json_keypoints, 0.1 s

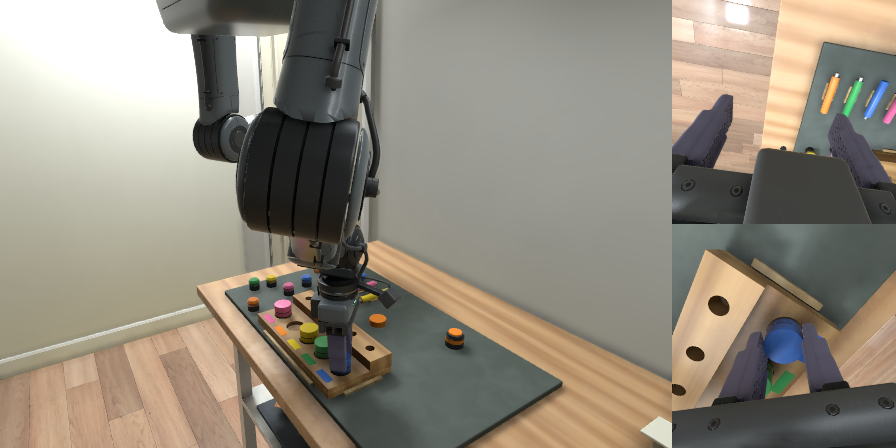R 92 -108 60, 2 -1 -100, -71 -70 -1, 35. L 358 403 220, 0 0 -100, 0 -100 0, 94. Base. Camera -260 -663 527, 50 80 -32, 85 -53 -1
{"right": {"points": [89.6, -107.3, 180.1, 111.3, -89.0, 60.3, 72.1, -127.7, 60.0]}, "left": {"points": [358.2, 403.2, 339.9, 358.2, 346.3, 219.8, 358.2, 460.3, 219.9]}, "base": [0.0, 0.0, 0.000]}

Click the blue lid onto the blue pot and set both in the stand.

{"right": {"points": [89.2, -107.9, 179.3, 116.0, -84.5, 59.4, 66.2, -133.9, 59.1]}, "left": {"points": [358.2, 403.0, 339.9, 358.2, 346.0, 219.9, 358.2, 460.0, 219.9]}, "base": [0.0, 0.1, 0.000]}
